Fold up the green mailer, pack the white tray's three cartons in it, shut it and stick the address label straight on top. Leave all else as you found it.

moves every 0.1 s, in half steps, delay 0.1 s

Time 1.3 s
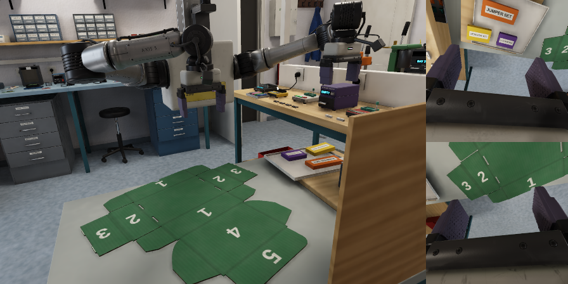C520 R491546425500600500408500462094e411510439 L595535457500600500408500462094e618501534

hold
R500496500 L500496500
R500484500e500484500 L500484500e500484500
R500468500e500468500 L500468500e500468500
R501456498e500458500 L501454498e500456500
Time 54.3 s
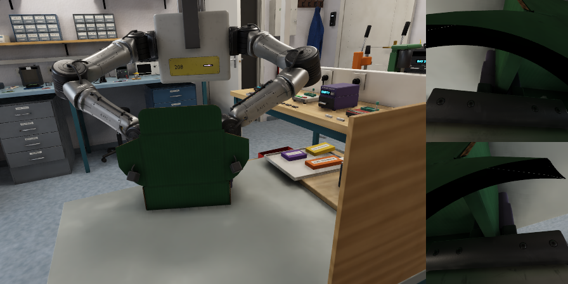C520 R448606428500600500400500495009e386523466 L506604430500600500400500495009e570523466

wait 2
L500510502500500500509
L500514502
L500518502
L500522502
L500520502500500500509
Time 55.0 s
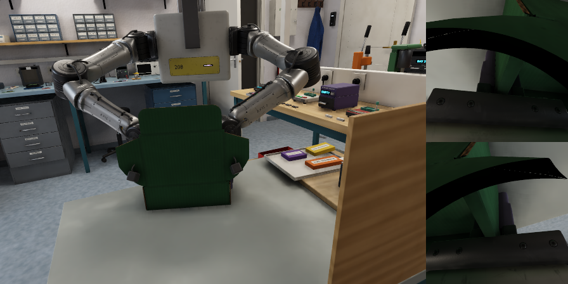C520 R448606428500600500400500495009e386523466 L506606430500600500400500495010e570523466

L500520504e494504498
L500522504
L502524504
hold
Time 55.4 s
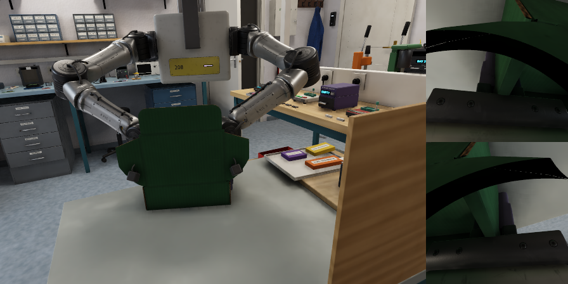C520 R448606428500600500400500495009e386523466 L506606430500600499400500495010e569523466

hold
hold
R500508504502500500521 L498516504502500500520
R498506504 L496506502
R496500504 L496500502
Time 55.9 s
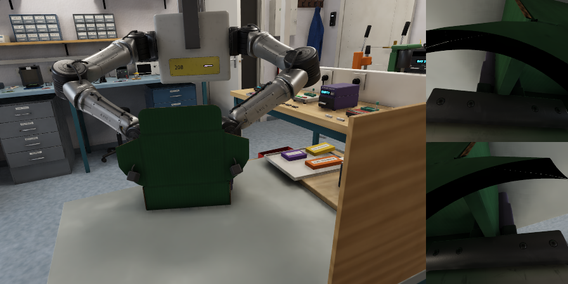C520 R448606428500600500400500495009e386524466 L506606430500600500400500495010e569523466

R496494504 L496494502
R498478502 L498478502
R500460500 L498456500
R502428498500498500500 L502422498
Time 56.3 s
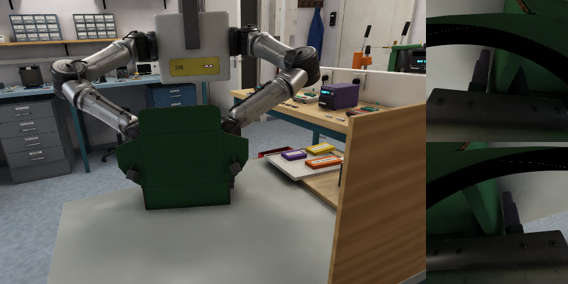C520 R448603428500600500400500495028e384521466 L505603431500600500400500495030e570521466

R496406500500494500506 L510400501500500500535e528440500
R486410501500482500500 L543414517e555440515
R472430504500468500500 L578446533500504500500e580456533
R462452506500454500500 L605478541500520500500e593474548
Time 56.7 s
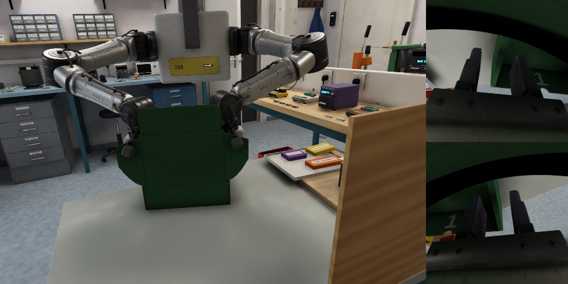C520 R445585428500600500401500486036e378511467 L511585433500600500400500495052e582509469

R454466509502444500500 L613496543502538500500
R450474505500440500500 L617504539502552500500
R452474503498442498500e461474522 L615504537500558500500
R460472499498444494500 L615504537500560500500
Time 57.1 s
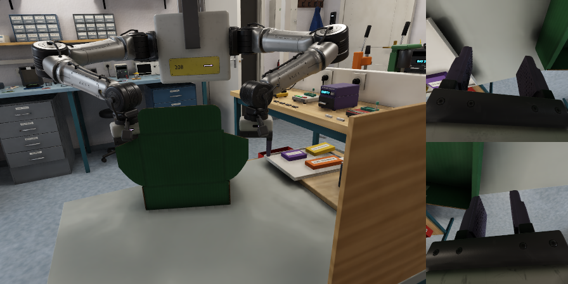C520 R436577429501600499415500448036e369505472 L536584441500600500403500525065e602506483

R467470492495448488500 L615504537500560498500e573484578
R477468485491452481500 L614504535500560498500e565482578
R485466481488456473500 L612504535502562500500
R496464476488460465500 L613504537502562500500
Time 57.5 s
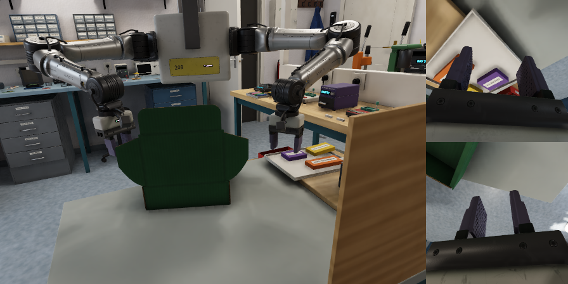C520 R430571427512599496440504420036e360504478 L560584449500600499424500565065e617503501

R504462470487464459500 L613504537500560498500
R512462465485468455500 L608508535500556498500
R514460463485470453500 L596514530500552500500e528500568
R514458463485470451500 L563530520500536500500e514500537
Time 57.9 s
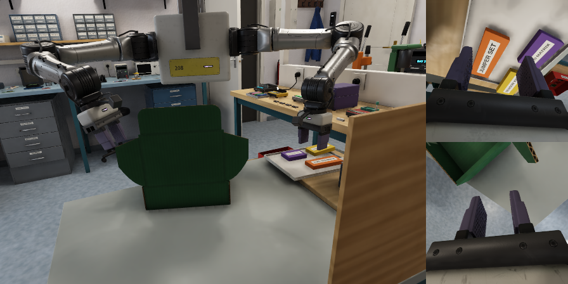C520 R431562421544590494466510407036e356508483 L584585457500600500458500591065e626504519

R514458461485470449500 L533542510500518498500
R514458463485470449500 L510540501500508498500
R514456465485470451500 L502528500
R520466471487474459500 L502514500500500500500
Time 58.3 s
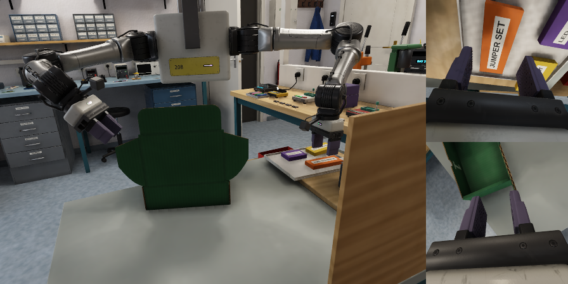C520 R434553413574567499491508401036e358517483 L590593459500600500470500596065e626505519

R529478476490480467500 L502504500
R537494486493488480500
R540506491497494492500e525508482
R534508496
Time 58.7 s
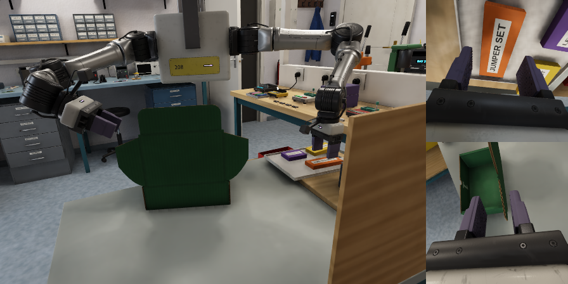C520 R440549409586551505505502400036e364522478 L591594459500600500470500595065e626505519

R522506499
R510506499
hold
R500500500
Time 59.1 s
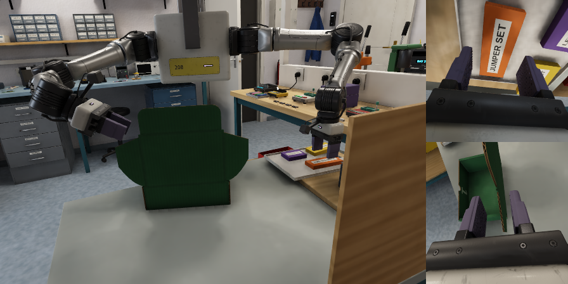C520 R444550408586550506505502400036e366522477 L590594459500600500470500595065e626505519

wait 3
R500500498
R502500498
R502500498
hold
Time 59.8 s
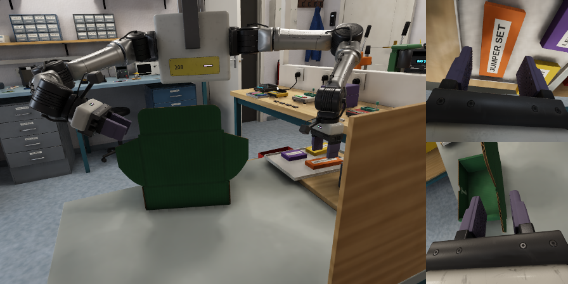C520 R444550408586550506505502400036e366522477 L590594459500600500470500595065e626505519

hold
L500508500
L500516500500500500496
L500528500
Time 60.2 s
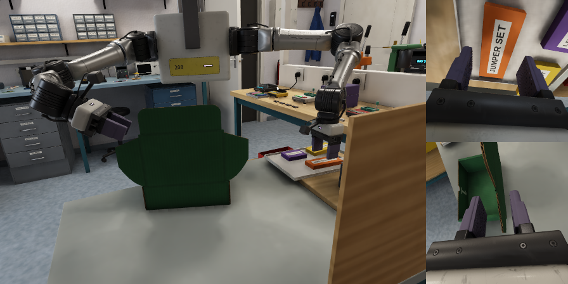C520 R444550408586550506505502400036e366522477 L591595459500600500470500595065e626506519

L502536500
L502532500
L502522500500500500496
L500510500
